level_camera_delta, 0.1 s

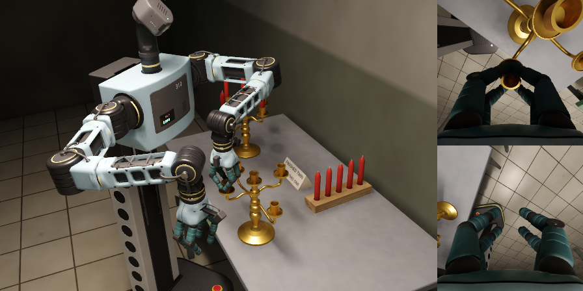R -101 740 833, 0 100 0, -63 0 -78, 28, tips 19 -22 131, 19 22 131, -19 22 131, -19 -23 131. L -33 823 1191, 0 100 0, 83 0 -56, 0, tips 20 5 130, 19 -6 130, -19 -6 130, -19 9 131. Base. Camera 1828, -3 50 87, 100 7 0

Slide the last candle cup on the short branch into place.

R500499501500500500501t500500500i500501500m500500500r500500500 L499499506500505500500t499485492i500521489m500521488r500475487 B500500500
